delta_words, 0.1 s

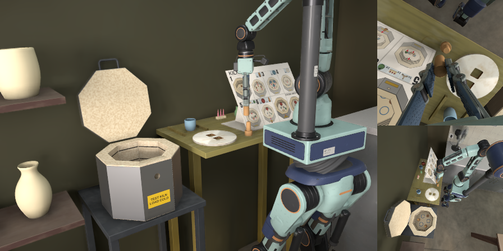R 234 299 1382, 1 100 1, -24 1 -97, 23. Base. Camera 1370, -1 28 96, 100 5 0

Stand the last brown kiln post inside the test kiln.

R left 50 near 24 ccw 4 close 23 B500500500
